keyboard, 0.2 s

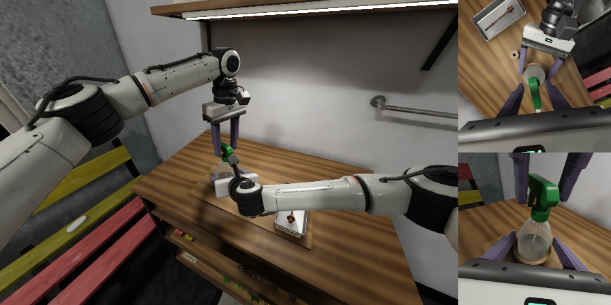R -10 419 431, -23 51 83, 96 -1 26, 99. L -11 301 431, 0 100 0, -76 0 -65, 60. Base. Head 10 36. Camera 488, 0 59 81, 100 0 0

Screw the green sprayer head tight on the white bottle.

R> d3 r4 s6 x5 L> r9 w1 x40
